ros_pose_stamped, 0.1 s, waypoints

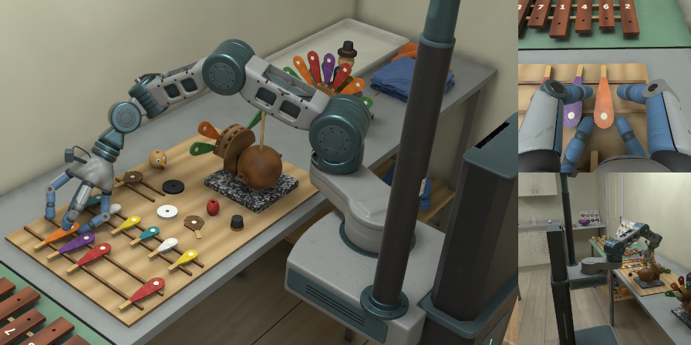R 639 341 43, 0 67 -74, 71 -52 -47, 56, tips 0 -37 157, 38 0 157, 0 38 157, -37 0 157. Base. Camera -515 1151 1114, 51 -66 -56, -76 -64 6
pose: {position: {x: 0.6390, y: 0.3405, z: 0.0431}, orientation: {x: -0.862, y: -0.358, z: -0.138, w: 0.331}}
gripper: {position: 0.0561}
thumb: {thumb_x: 0.0000, thumb_y: -0.0371, thumb_z: 0.1574}
index: {index_x: 0.0380, index_y: 0.0000, index_z: 0.1574}
middle: {middle_x: 0.0000, middle_y: 0.0380, middle_z: 0.1569}
ring: {ring_x: -0.0373, ring_y: 0.0000, ring_z: 0.1571}
base: {forward: 0.0000, left: 0.0000, turn_left: 0.000}

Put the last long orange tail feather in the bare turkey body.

pose: {position: {x: 0.6377, y: 0.3414, z: 0.0414}, orientation: {x: -0.862, y: -0.356, z: -0.134, w: 0.335}}
gripper: {position: 0.0485}
thumb: {thumb_x: 0.0000, thumb_y: -0.0321, thumb_z: 0.1574}
index: {index_x: 0.0330, index_y: 0.0000, index_z: 0.1574}
middle: {middle_x: 0.0000, middle_y: 0.0340, middle_z: 0.1569}
ring: {ring_x: -0.0333, ring_y: 0.0000, ring_z: 0.1571}
